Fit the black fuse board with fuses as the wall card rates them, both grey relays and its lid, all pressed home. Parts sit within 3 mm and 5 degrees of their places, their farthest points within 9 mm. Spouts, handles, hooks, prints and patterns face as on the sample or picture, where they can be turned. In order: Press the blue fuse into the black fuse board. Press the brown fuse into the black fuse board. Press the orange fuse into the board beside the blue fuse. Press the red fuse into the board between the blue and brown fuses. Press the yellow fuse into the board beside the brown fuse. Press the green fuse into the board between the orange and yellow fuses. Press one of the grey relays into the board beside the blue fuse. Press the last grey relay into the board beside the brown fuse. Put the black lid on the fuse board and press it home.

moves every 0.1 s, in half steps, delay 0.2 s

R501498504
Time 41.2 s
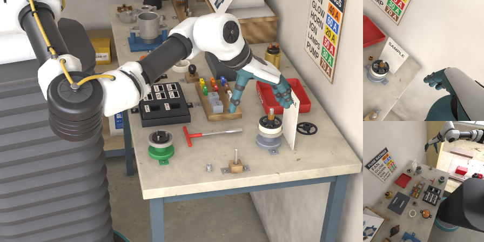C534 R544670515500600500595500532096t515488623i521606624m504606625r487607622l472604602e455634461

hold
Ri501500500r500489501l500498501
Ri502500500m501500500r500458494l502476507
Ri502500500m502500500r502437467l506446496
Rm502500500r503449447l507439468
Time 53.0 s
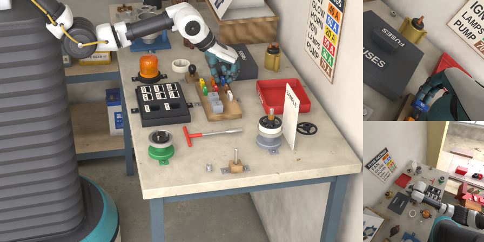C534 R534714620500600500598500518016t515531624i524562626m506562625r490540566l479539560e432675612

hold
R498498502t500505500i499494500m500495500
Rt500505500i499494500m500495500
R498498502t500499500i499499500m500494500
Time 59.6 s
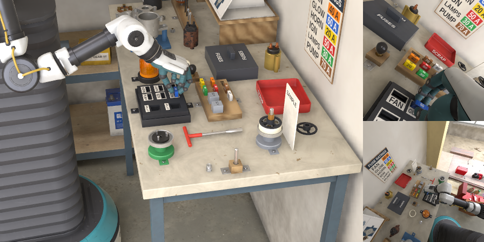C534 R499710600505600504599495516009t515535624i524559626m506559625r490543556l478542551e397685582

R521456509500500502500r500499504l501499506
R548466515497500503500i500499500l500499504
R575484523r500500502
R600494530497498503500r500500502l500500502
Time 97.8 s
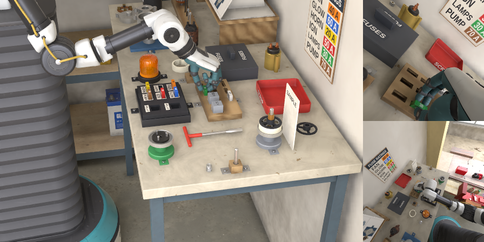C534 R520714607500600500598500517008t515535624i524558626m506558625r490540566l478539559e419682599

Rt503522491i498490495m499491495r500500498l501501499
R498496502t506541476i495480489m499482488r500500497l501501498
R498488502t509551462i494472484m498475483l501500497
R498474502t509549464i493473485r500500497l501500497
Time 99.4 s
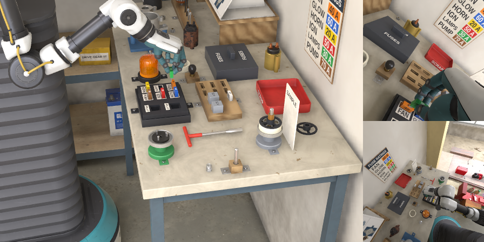C534 R493699608507600503598492516002t515540623i524557626m506557625r490542556l478541552e398688592

R485530503
R496520501
R502508502
hold
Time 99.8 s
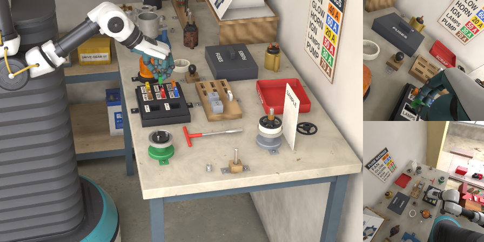C534 R487704608508600503598492516002t515540623i524557626m506557625r490543556l478542551e388689592

hold
R499498504
hold
hold
hold
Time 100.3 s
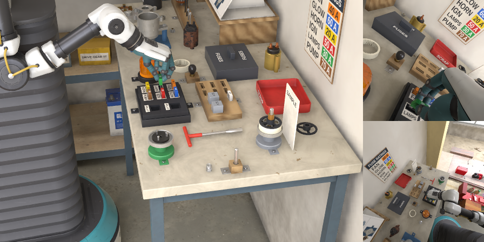C534 R487705608507600503598492516002t515540623i524557626m506557625r490543556l478542551e387689592

hold
R502498502
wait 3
R498502502498498498500
R496504501497496495500
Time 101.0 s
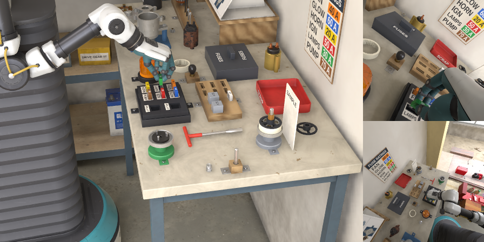C534 R487705609507600503598492516002t515540623i524557626m506557625r490543556l478542551e387689593

R496510501497496495500
R498510502t508547467m498473482
R504510501
R508508502
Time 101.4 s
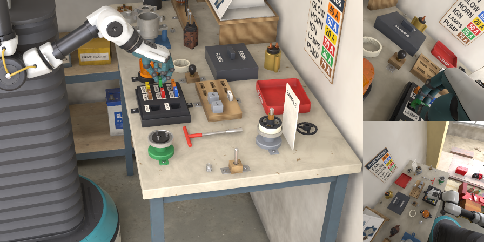C534 R487707608510600502598490518002t515540623i524557626m506557625r490543556l478542551e385689592

R503510503
R500510502
R498514502
R498520502
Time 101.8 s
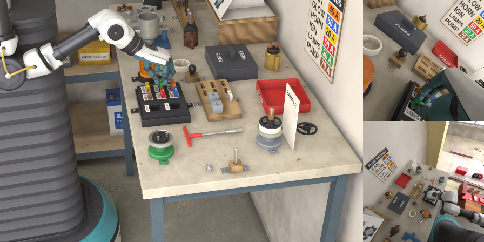C534 R488709608510599502598490518002t515540623i524557626m506557625r490543556l478542551e385689593

R498532502
R498542502
R498536502t509548464i494472484m498474483
hold
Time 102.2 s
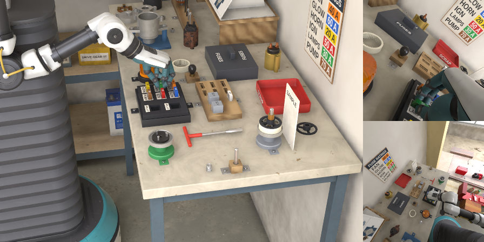C534 R487711608512599502598488518002t515540623i524556625m506556625r490543556l478542551e384689593

R500520502
R500506502
R500498502
R498492502
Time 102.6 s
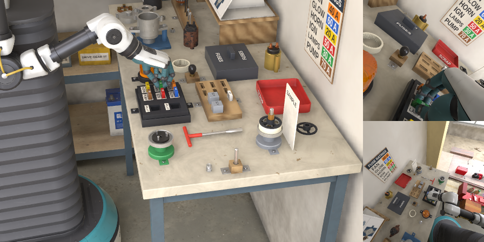C534 R487711608512599502598488518002t515540623i524557625m506557625r490543556l478542551e384689593

R498490502
hold
hold
R500494502t506539476i495478489m499479488
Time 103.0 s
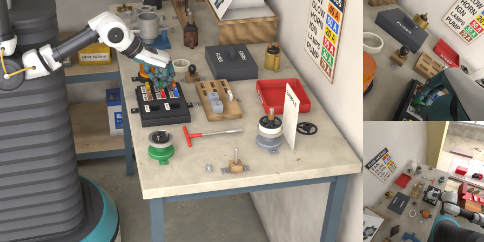C534 R487711608510600502598490518002t515540623i524557626m506557625r490543556l478542551e384689593

R500496502t502515494i498492497m500492496
Rt500499500i500501500m500501500
Rt500497500i499503500m500503500
R500486502t500496500i500505500m500505500
R500474502i500502500m500502500r500499502l500499501
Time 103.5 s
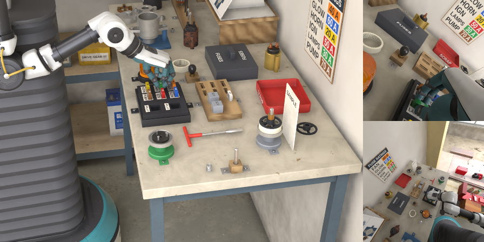C534 R487711608510599502598490518005t516538624i524558626m506558625r490543556l478542551e384689593

R508462500t500491500i500507500m500507500r500500503l501498502
R522458495500500502500t500486501i500511500m500511500r500499503l500499502
R553468485499500506500r500499507l501499505
R579484477498500508500
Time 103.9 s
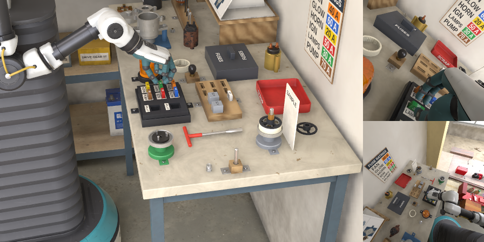C534 R488707608510599502598490518014t515533624i524563626m506562626r490542557l478541552e386689592

R603494470498500510500l500499502
R612498466498500510500r500500502l500500502
R608496467498502508500r500500502
R597498470499502506500
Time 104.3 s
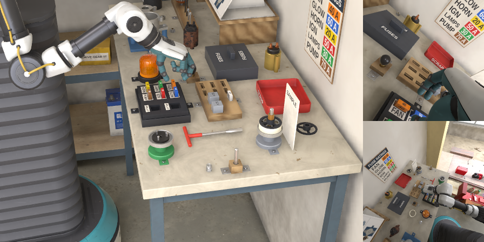C534 R502703604505600501598495518036t515522624i524573626m506572625r490541564l478540556e403686588

R577504478l501500501
R557510482
R533514489500500500500l500500501
R513514495
